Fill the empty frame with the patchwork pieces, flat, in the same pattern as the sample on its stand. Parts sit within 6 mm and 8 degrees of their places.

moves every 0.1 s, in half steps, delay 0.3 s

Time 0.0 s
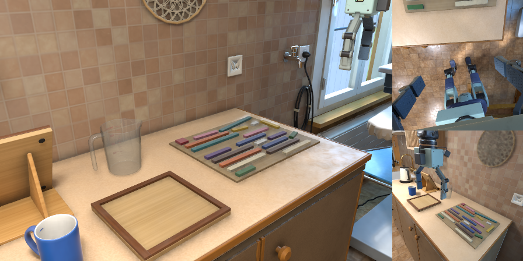C523 R600546459501600500564500577138e656468392

hold
B504501500
B514505500
B528509500
B542513500
B551516501
B555517501
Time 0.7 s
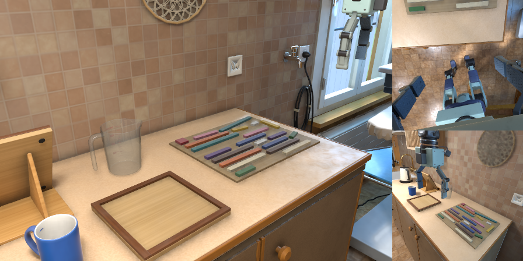C523 R597546460500600500564500577138e654468393

B556518500
B553517500
B546514500
B534511501
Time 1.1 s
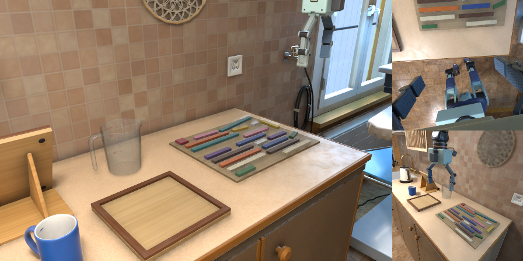C523 R574546469501600500564500577138e634468401

B522507500
hold
hold
hold
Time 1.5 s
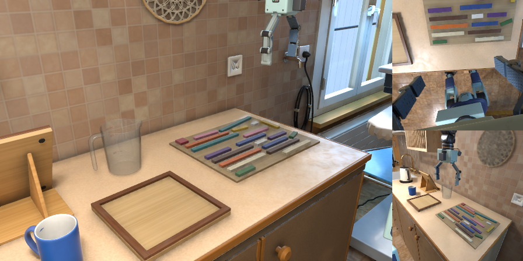C523 R556547476501600499564500577138e614468409

hold
hold
hold
hold
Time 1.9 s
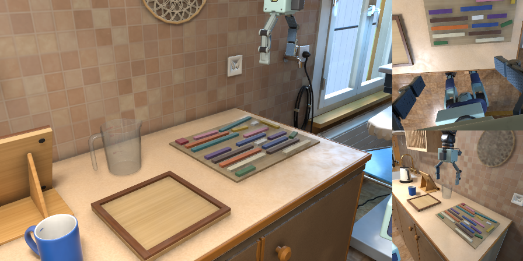C523 R556546476501600500564500577138e612468410

R486502499500506503460
R469506498500512506460
R453508499500518508460
R442510498499524511460
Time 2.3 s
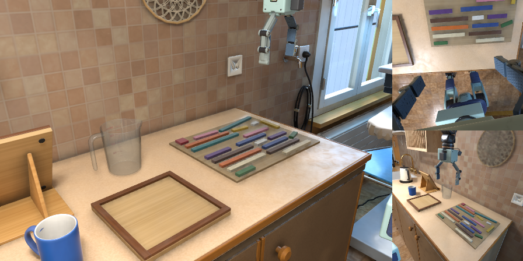C523 R555547476500600500564500577138e612468410

R431512498499530514460
R422512497498532518460
R419512497498532518460
R422514497496532517460
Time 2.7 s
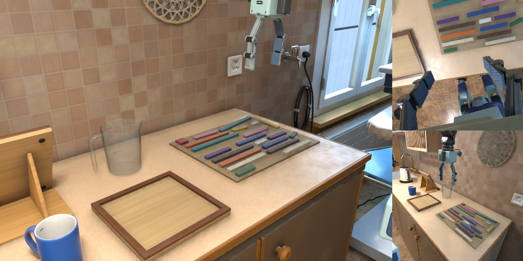C523 R544549476494600500575505566098e608469412

R422514497493534517465
R421514498492534518500
R421512498492532518500
R422512497492530518500
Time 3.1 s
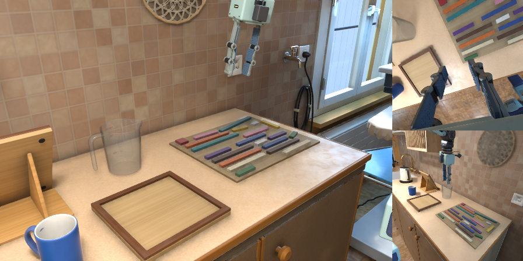C523 R527551476481598500588517544040e603471414

R421512496492532518500
R422512497489532518500
R424512499489530518500
R421514498489530518500
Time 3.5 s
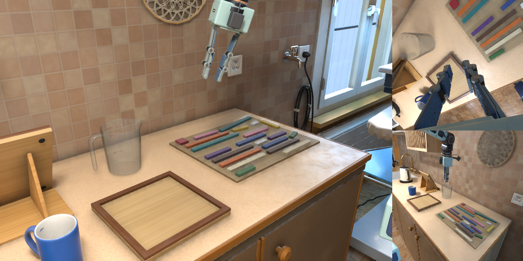C523 R510555475470595500593530520027e596473416

R421514498486530518500
R421512498485530519500
R424512499485528519500
R421512496483528517500
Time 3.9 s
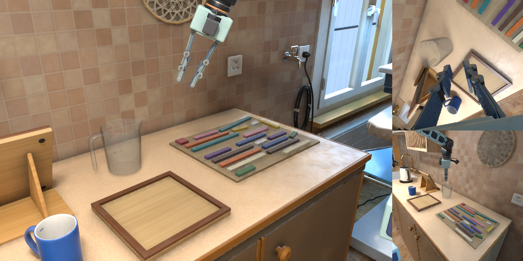C523 R492557475458591500591542495027e589477418

R421512496483528517500
R419514497482528519500
R421512498481528517500
R422512500481526517500
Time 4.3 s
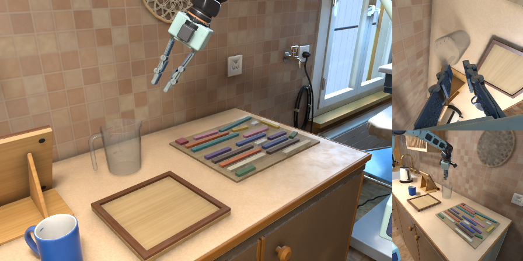C523 R475560474448585500582550471027e581482421

R422512497481526517500
R422512497478526517500
R422512497476524519500
R421514498476524519500
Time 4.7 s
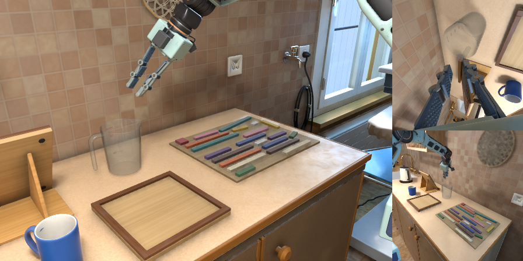C523 R458563474438578500567553448027e572488423

R422512500478522517500
R422512497475522517500
R422512497473522518500
R422512497475520517500
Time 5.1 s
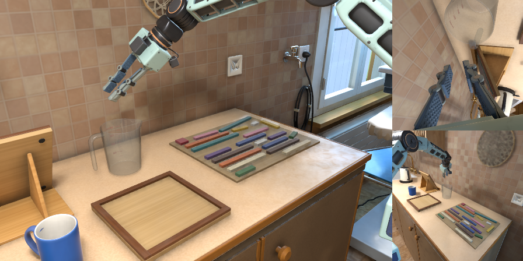C523 R441566473429570499549549428027e564497426

R429510499476518516500
R438508499478514514500
R455506500484510512500
R469504501490508509500
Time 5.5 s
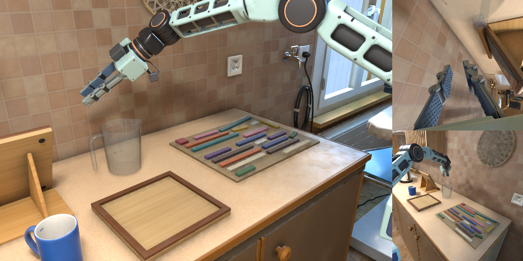C523 R424569472421561498531538413027e555510429

R483500502
hold
R500498500500500500500
R500500500
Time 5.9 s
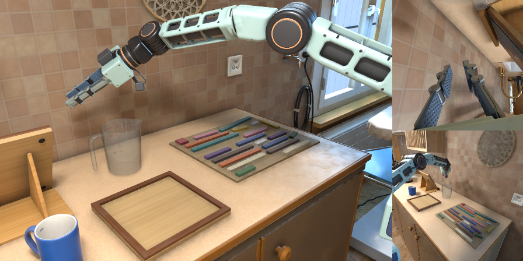C523 R415570472417556498522529407027e550521432

hold
hold
R505482503501500499497
R515466508502500496500
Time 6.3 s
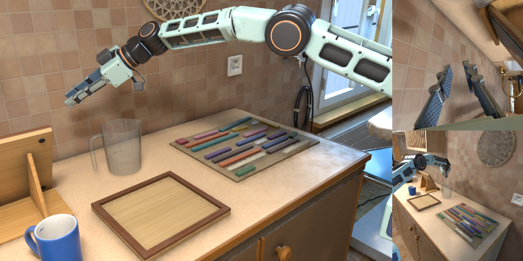C523 R415570472417555498522529407027e550522432

R539460519503498489500
R561470532505498482500
R581494546507496475500
R591516550507496472500
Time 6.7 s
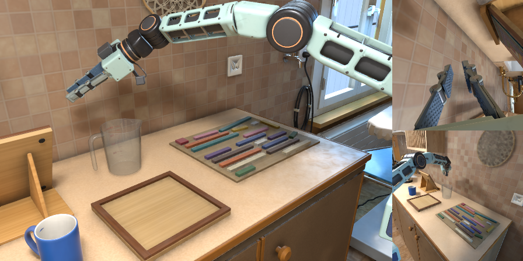C523 R417565474418557498523530407024e550520431

R592536552506496471500
R591542550507494469500
R591546550507494469500e507498510
R595548552506494471500e505500512
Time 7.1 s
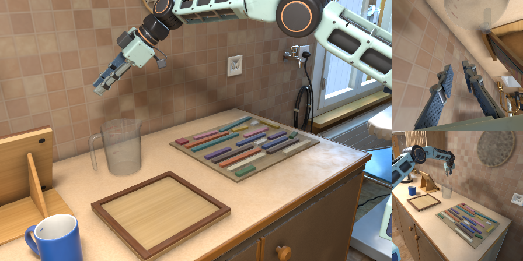C523 R435565483430571500530530409024e555512433

R588546547504494472500
R591548550506492471500
R592548552505492469500
R592546549503494470500
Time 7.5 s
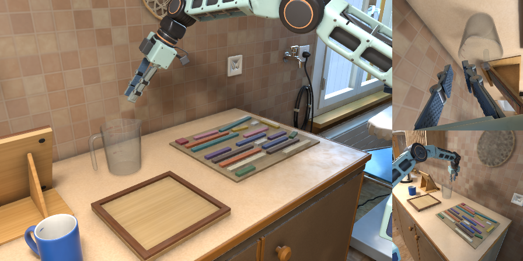C523 R455575494446584500540526412024e558510435

R589546549503494470500
R589548549503492470500
R584554546501492475500
R583564544501492475500
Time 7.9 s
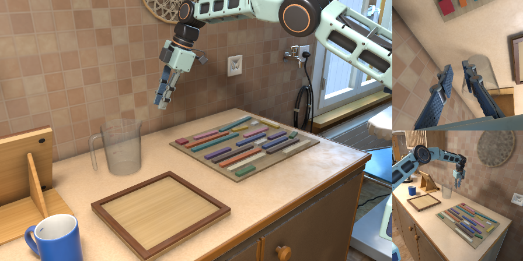C523 R475585505465594501550519415024e559512440

R577572541501494475500
R569578538500494476500
R558574532500494482500
R551566527499496484500
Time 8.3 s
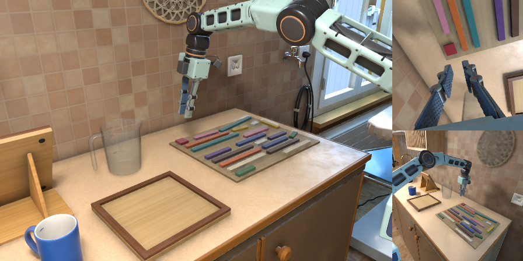C523 R493597515484599501558510419024e560518446

R536548519501498489500
R523536514500498492500
R511518506
hold
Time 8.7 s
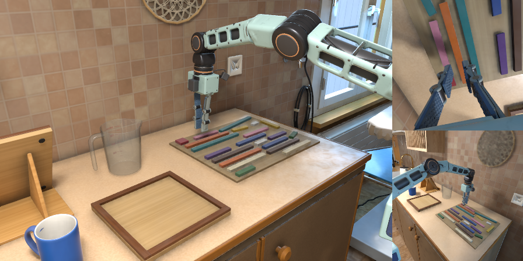C523 R505612521497600499561501421024e559527452

hold
hold
R503516503501500499500
R505528503
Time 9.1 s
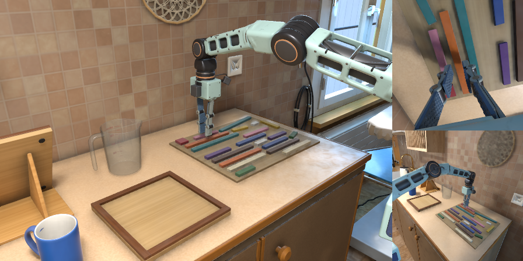C523 R508615523500600499562500421024e559530453

R504530502
R501518501
R500512500
R500508500
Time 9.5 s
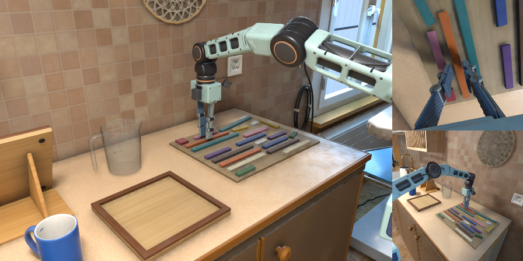C523 R508619523500600500562500421024e559531453

hold
hold
hold
R500500500500500500490
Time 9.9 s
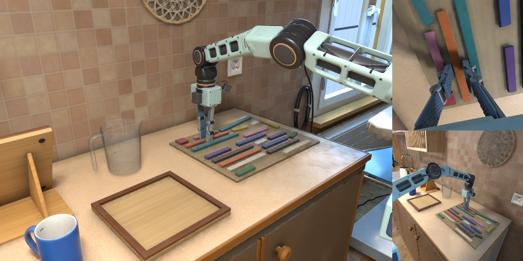C523 R509622523500600500562500421024e559532453

hold
hold
hold
R500490500
R500472500500500500495
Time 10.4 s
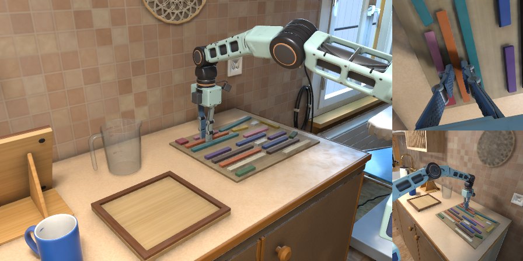C523 R508622523500600500562500421018e559532453

R499454490500494500500
R496444471500486500500
R493446453500476500500
R492454440500468497500
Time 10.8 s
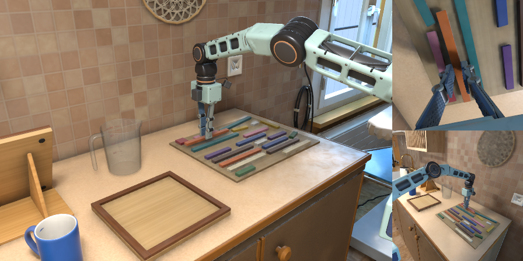C523 R508618523500600500562500422017e559531453

R491470433500464497500
R490482431499464499500
R491490433499466499500e497462455
R491496436499466499500e498466456
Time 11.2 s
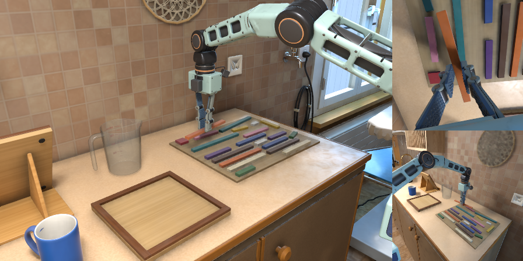C523 R507607512500600501577500436017e559518445

R490498434499464499500e502468460
R490498431500464500500e505468463
R491500433500464500500e506470465
R490500431497464500500e506474465
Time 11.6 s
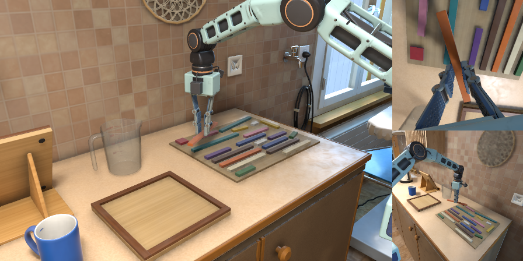C523 R505605497501600500591500459017e559509435

R490500434499464499500e506476468
R491500433499464499500
R490500431500464500500
R491500433500466500500
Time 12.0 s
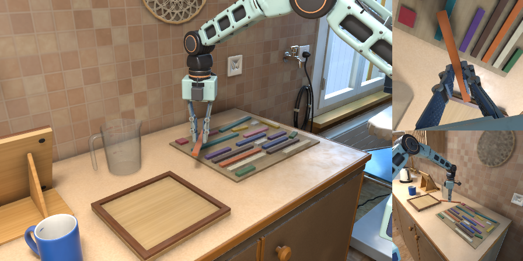C523 R503605483500600500599500484017e560502426

R490500434499464499500
R491500436499464499500
R490502434497466500500
R491506433500464500500
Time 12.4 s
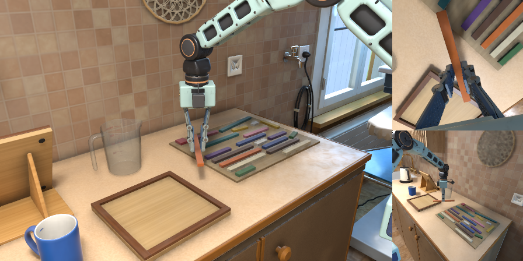C523 R500605468500600500599499512017e562497420

R490512431500464500500
R490516431500464500500
R489520437497466500500
R492520446499470501500
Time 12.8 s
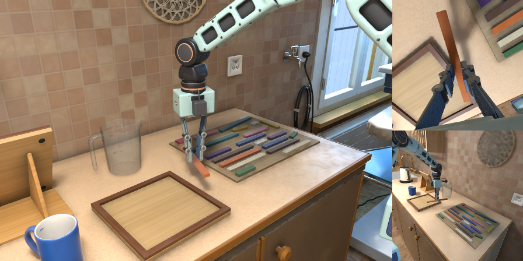C523 R498606454501600500592499539017e563493414

R495518456500476500500
R495514464500482500500
R497510479500490500500
hold
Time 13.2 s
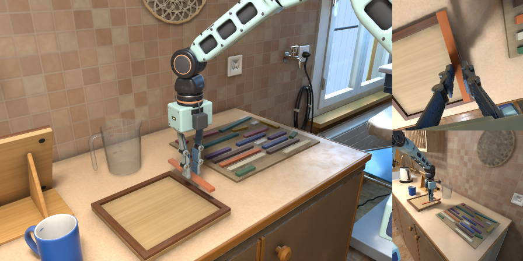C523 R496611441500600500580500560017e563493411

hold
hold
R499514501
R496526501500498500500
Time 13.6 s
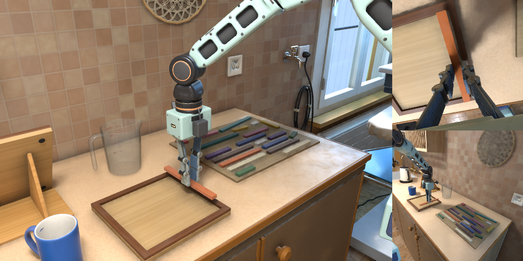C523 R496612437501600500576500565017e563493409

R497526503
R499518501
R501514501
R501516501
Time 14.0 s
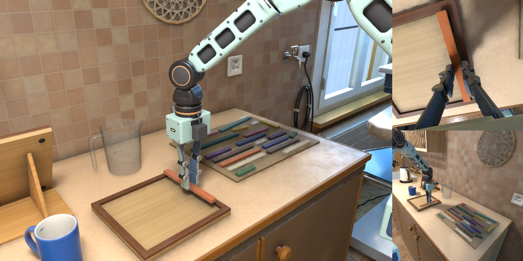C523 R495616437501600500575500566017e561494409

R500512506
R500504508
hold
hold
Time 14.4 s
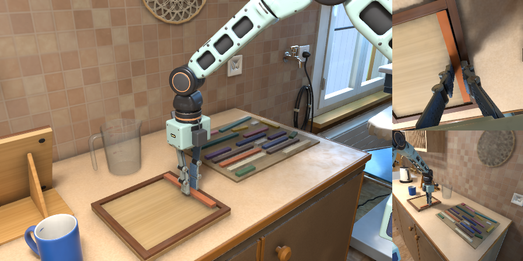C523 R495619437501600500575500566017e560496410

R500500503501500501510
R500500503501500501507
hold
hold
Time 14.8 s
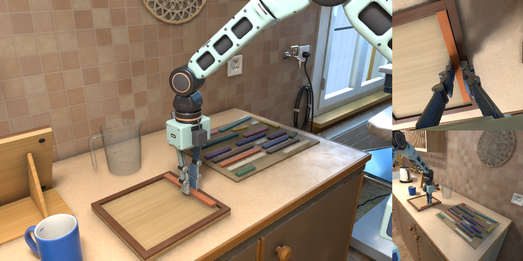C523 R495619438501600500575500566018e560496411

R500498500
R501484501500498500500
R505468506500494500500
R515466519500486500500
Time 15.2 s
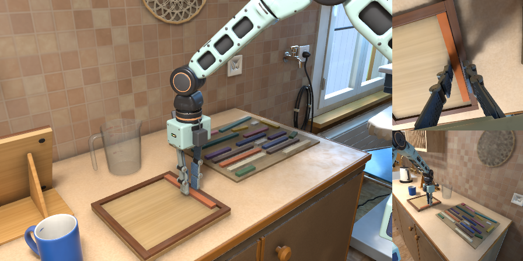C523 R495619438500600500575500566025e560496411

R524472530500476500500
R529480538499468499500
R532484539500464497500
R535490542501464499500
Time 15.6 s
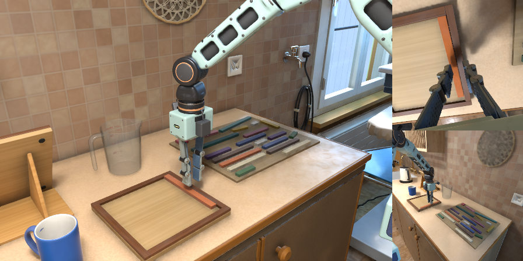C523 R498613441500600500570500571025e563493411

R533492543500464500500
R534494544500464500500
R532498541500466500500
R533498540501464499500
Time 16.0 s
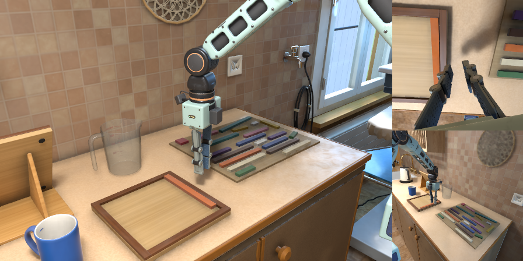C523 R505610450500600500549500587025e568490417

R535500542500464497500
R533500543499464499500
R533500543500466500500
R533500540500466500500
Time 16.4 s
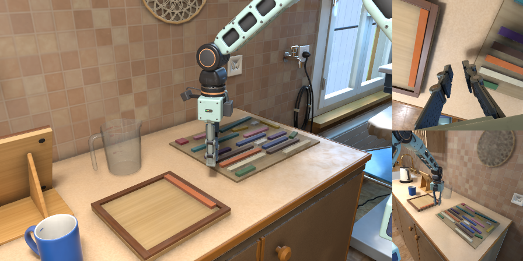C523 R512610459501600500523499597025e573488423

R535502542501464499500
R533504543501464499500
R533506543500464500500
R533508543500464500500
